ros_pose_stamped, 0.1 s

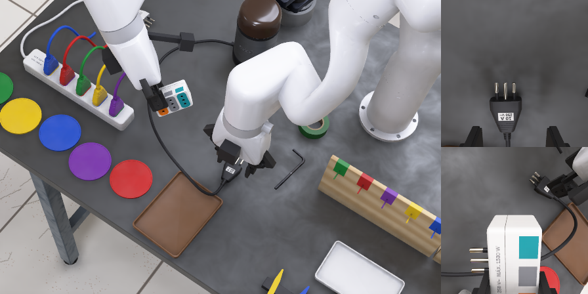R 438 20 145, -7 44 -89, 57 75 33, 34. L 396 203 72, 0 0 -100, -25 97 0, 53. Camera 934 574 1313, -38 -29 -88, -70 71 7
right_pose: {position: {x: 0.4382, y: 0.0205, z: 0.1448}, orientation: {x: -0.282, y: -0.931, z: -0.208, w: 0.099}}
right_gripper: {position: 0.0343}
left_pose: {position: {x: 0.3962, y: 0.2025, z: 0.0720}, orientation: {x: 0.125, y: -0.992, z: -0.001, w: 0.002}}
left_gripper: {position: 0.0530}

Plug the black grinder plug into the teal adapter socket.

right_pose: {position: {x: 0.4391, y: 0.0178, z: 0.1446}, orientation: {x: -0.419, y: -0.849, z: -0.263, w: 0.184}}
right_gripper: {position: 0.0150}
left_pose: {position: {x: 0.3981, y: 0.1932, z: 0.0620}, orientation: {x: 0.127, y: -0.992, z: 0.000, w: 0.002}}
